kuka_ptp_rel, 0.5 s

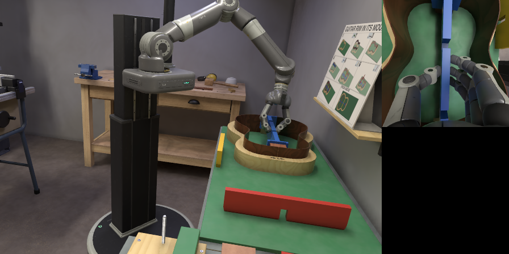R joints -79 56 -40 95 2 57 166, 479 349 955, 16 -35 -92, -80 -59 9, 12, tips 0 -19 175, 30 16 178, 0 16 178, -30 16 178. Torso joints 883. Base. Camera 1114 -776 1346, -68 66 -32, 68 73 7

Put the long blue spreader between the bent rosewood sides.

PTP_REL {A1 -2.23, A2 5.64, A3 -3.41, A4 -0.85, A5 8.28, A6 -1.10, A7 -4.03}
GRIP(0.5)
